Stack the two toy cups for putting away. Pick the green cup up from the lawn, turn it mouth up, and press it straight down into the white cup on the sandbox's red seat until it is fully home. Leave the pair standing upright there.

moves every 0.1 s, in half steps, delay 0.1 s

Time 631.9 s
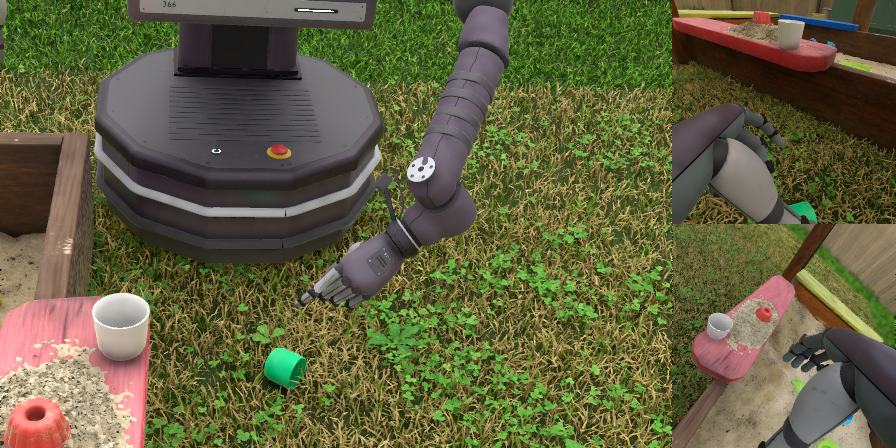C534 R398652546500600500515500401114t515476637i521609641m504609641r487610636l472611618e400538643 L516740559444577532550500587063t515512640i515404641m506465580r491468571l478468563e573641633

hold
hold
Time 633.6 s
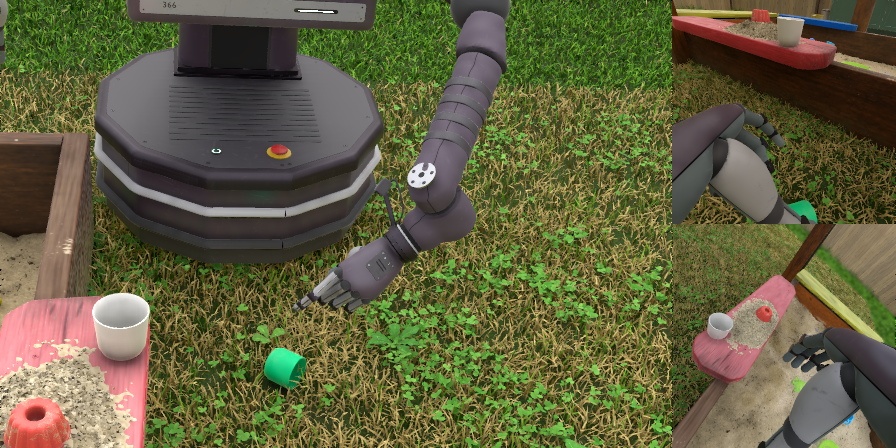C534 R398653546500600500515500401114t515476637i521609641m504609641r487610636l472611618e400539643 L516742559444577532550500587063t515512640i515404641m506465580r491468571l478468563e573642633

R499562502e500560493 L500562500e493566500
R499566502e500560493 L500566500e493566500
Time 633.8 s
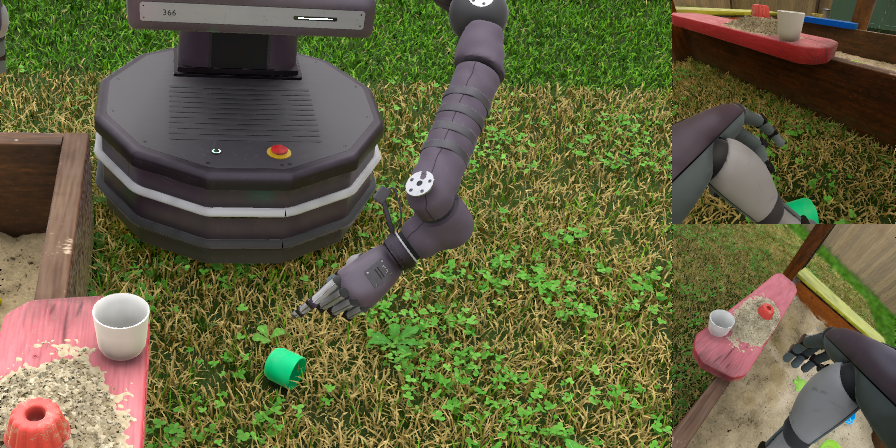C534 R398658546500600500515500401114t515476637i521609641m504609641r487610636l472611618e400545642 L516747559444577532550500587063t515512640i515404641m506465580r491468571l478468563e573649633

R501562503e502560494 L500562500e496564499
R499558502e501560498 L502558501e498560499
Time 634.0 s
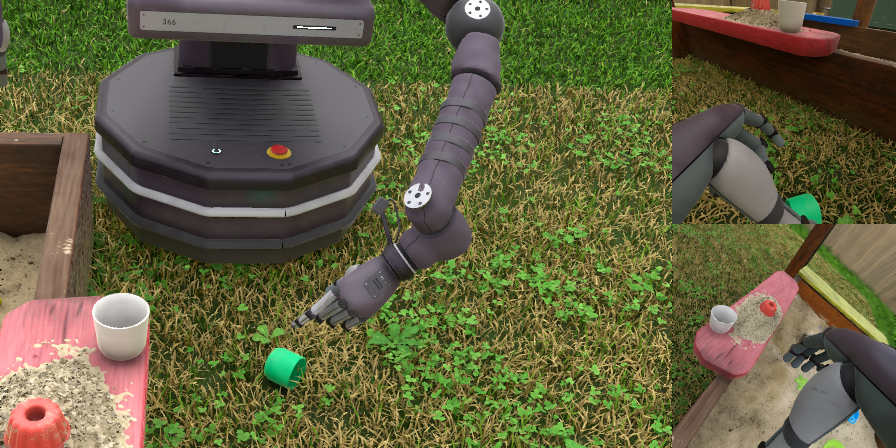C534 R398663546500600500515500401114t515476637i521609641m504609641r487610636l472611618e400547642 L516751559444577532550500587063t515512640i515404641m506465580r491468571l478468563e573651633

R500556500e501560498 L502556501e498560499
R500556500e501560498 L502556501e498560499
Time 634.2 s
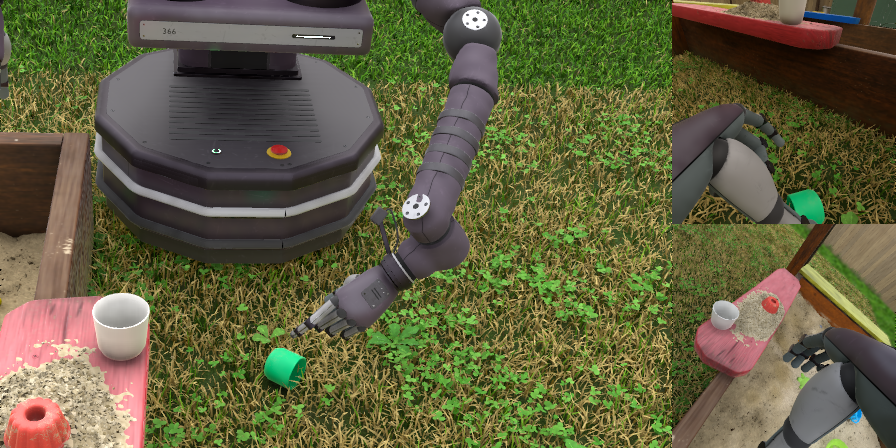C534 R398667547500600500515500401114t515476637i521609641m504609641r487610636l472611618e400552642 L516756559444577532550500587063t515512640i515404641m506465580r491468571l478468563e573656633

R500556500e501558498 L499556502e498560499
R501554503e500558500 L500554500e498558499
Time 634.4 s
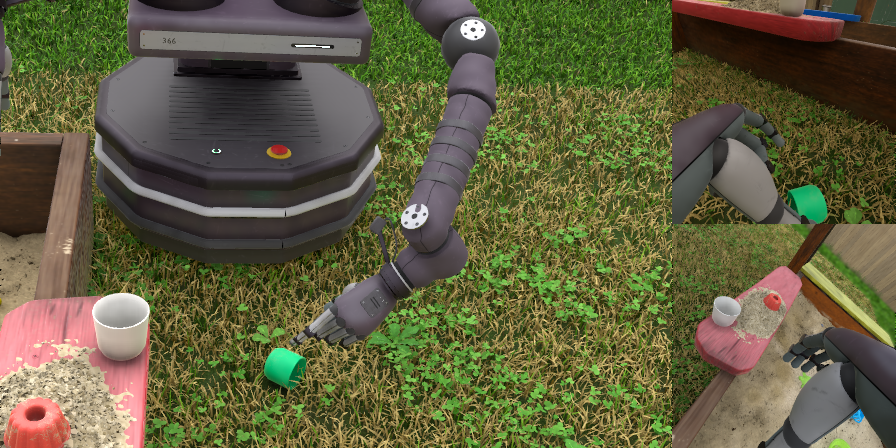C534 R398673546500600500515500401114t515476637i521609641m504609641r487610636l472611618e400558642 L516762559444577532550500587063t515512640i515404641m506465580r491468571l478468563e573663633

R501552503e500558500 L500552500e500556500
R501544503e499556504 L500546500e504550501
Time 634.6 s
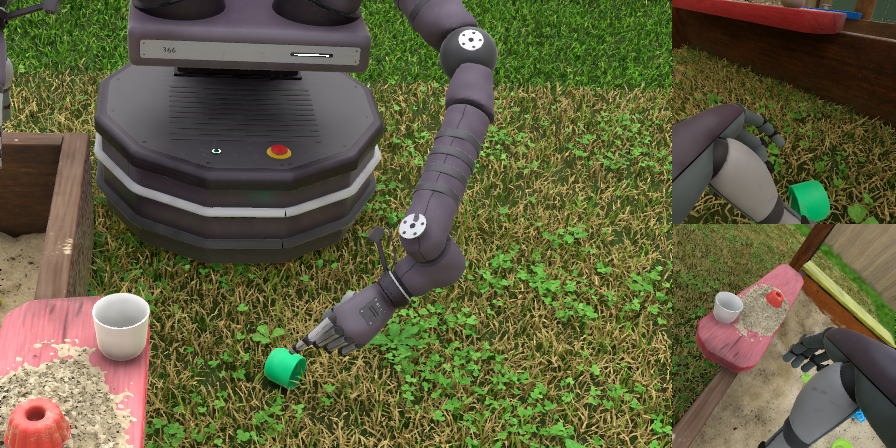C534 R398677547500600500515500401114t515476637i521609641m504609641r487610636l472611618e400563642 L516766559444577532550500587063t515512640i515404641m506465580r491468571l478468563e573667633

R500532500e498544506 L500532500e507538500
R500516500 Le504522501
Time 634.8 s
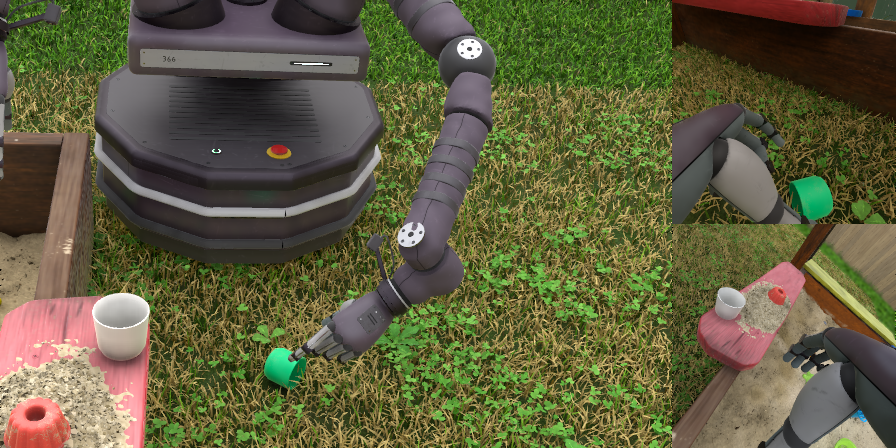C534 R398681547500600500515500401114t515476637i521609641m504609641r487610636l472611618e400567643 L516769559444577532550500587063t515512640i515404641m506465580r491468571l478468563e573671633

L500504500
hold
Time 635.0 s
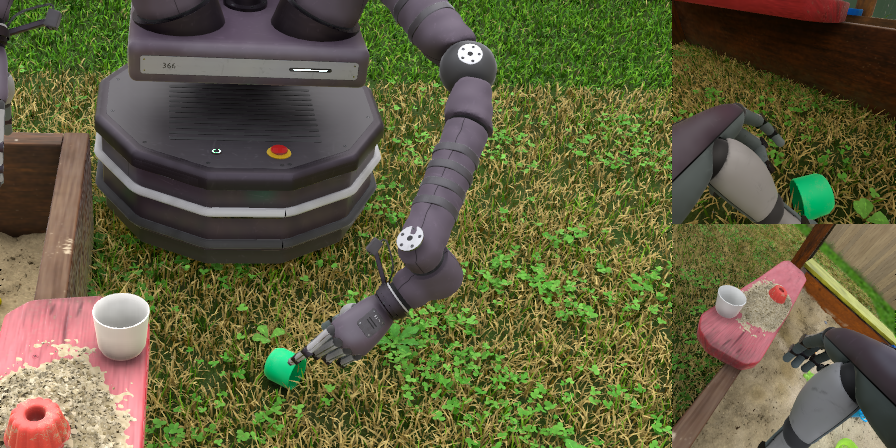C534 R398681546500600500515500401114t515476637i521609641m504609641r487610636l472611618e400568643 L516770559444577532550500587063t515512640i515404641m506465580r491468571l478468563e574671633

hold
L495520504t500495500i500506500
